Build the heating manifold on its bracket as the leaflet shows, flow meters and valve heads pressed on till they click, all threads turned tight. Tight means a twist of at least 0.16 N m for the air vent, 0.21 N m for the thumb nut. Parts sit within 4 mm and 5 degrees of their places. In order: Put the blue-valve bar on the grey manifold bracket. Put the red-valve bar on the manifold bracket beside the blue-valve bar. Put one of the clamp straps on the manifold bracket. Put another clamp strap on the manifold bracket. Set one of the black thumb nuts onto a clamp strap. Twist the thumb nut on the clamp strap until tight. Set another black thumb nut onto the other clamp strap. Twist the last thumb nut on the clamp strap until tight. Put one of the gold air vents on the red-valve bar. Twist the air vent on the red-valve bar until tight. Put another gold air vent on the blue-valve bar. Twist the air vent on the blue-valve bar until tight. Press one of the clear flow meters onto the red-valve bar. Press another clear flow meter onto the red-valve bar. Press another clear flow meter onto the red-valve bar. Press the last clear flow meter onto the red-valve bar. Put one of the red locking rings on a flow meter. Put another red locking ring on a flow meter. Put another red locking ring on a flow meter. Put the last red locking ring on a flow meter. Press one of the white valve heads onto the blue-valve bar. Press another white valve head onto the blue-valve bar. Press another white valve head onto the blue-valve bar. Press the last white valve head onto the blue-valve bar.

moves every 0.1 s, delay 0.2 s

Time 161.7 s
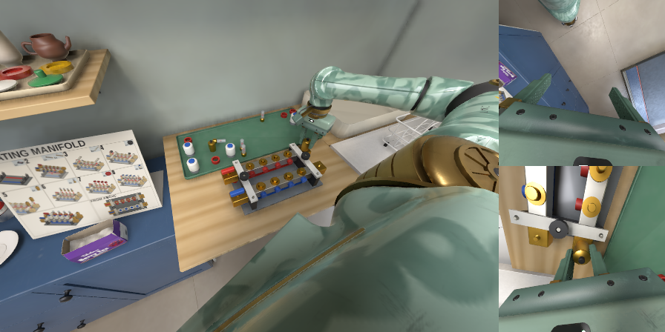C550 R551605367499600501436499577029e606541319 L387575184500600500468500405110e420530121 E458550

R500500500500507499500
R500499501500476500500e499503499
R500500500499452500500
R500500500499440501500
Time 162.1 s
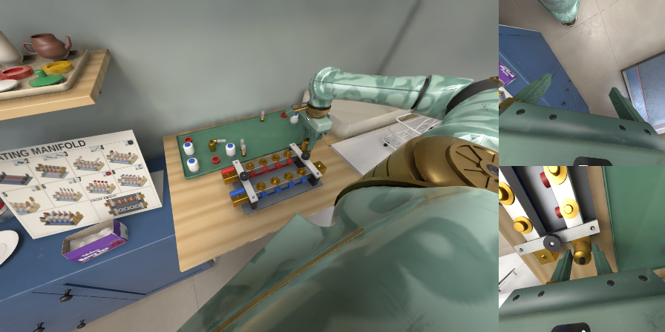C550 R551605367500600500467500595037e606540320 L387575184500600500468500405110e420530121 E458550

R500500500499439501500
R501499500499439501500e499503499
R501499500499438500500
R500500500499438500500
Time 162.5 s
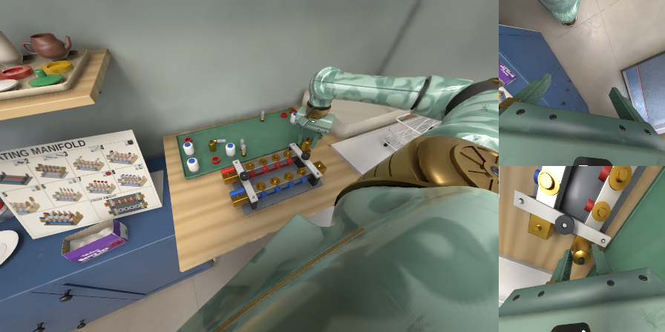C550 R551605367500600500408499539037e606541320 L387575184500600500468500405110e421530121 E458550

R500500499498438501500
R500500500498439501500e499503499
R500500500499439501500
R500500500499439501500
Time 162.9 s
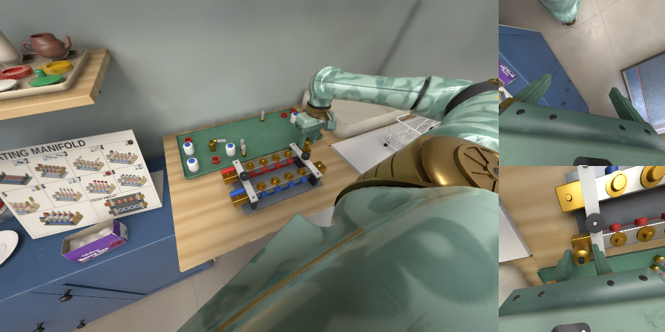C550 R551605367500600500412500453037e606541320 L387575184500600500468500405110e421530121 E458550

R500500499499438501500
R500499500499438501500e499504499
R500499500499439501500
R500500500499440501500
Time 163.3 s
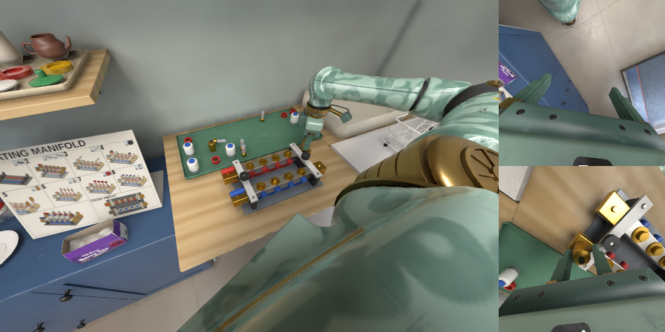C550 R551605367500600500481499402037e606542320 L387575184500600500468500405110e421530121 E458550

R500500499499439500500
R500499500499438501500e499503500
R500499500499438501500
R501500500499439501500
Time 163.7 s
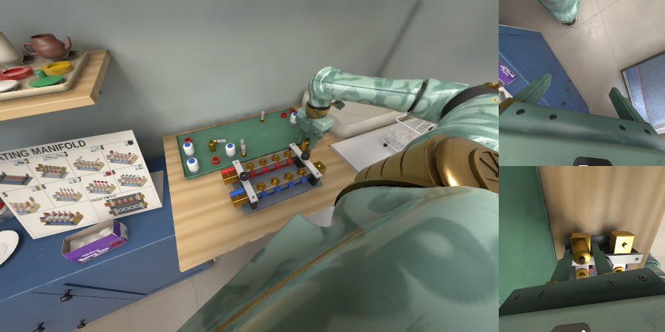C550 R551605367500600500563499423037e605543320 L387575184500600500468500405110e420530121 E458550

R500500500499438501500
R500500500499438501500e500504499
R500500500499443501495
R500500500499464501500
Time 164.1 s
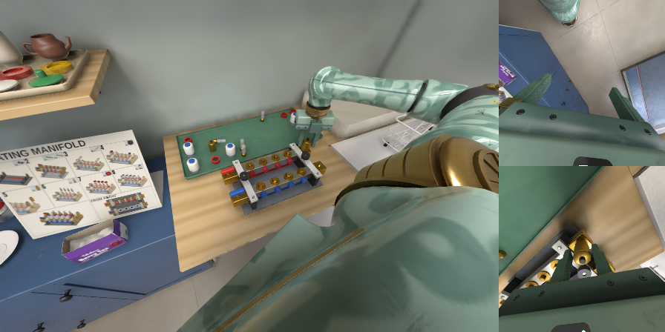C550 R551605367500600500600500500037e605543320 L387575184500600500468500405110e420530121 E458550

R500500500500485500495
hold
R500500499500500500495
hold
